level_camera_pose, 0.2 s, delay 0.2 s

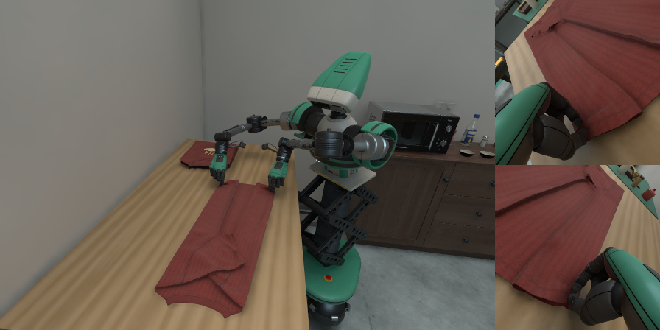R -96 618 1124, 0 100 0, -8 0 -100, 0, tips 16 39 122, 17 55 123, 7 45 63, -10 41 57, -22 42 51. L 146 617 1076, 0 100 -1, 42 1 91, 0, tips 16 -39 123, 16 -55 124, 7 -44 63, -10 -42 56, -22 -41 51. Base. Camera 1434, 2 42 91, 100 -4 0
R476655531500600500492500400000t500500500i500500500m500500500r500500500l500500500 L536654519500600499542501591000t500500500i500500500m500500500r500500500l500500500 B500500500

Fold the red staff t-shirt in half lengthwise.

R476655530500600500492500400000t501508498i501493498m500500501r499501499l501499501 L536655518500600499542501591000t501491497i502509497r500498499l501501500
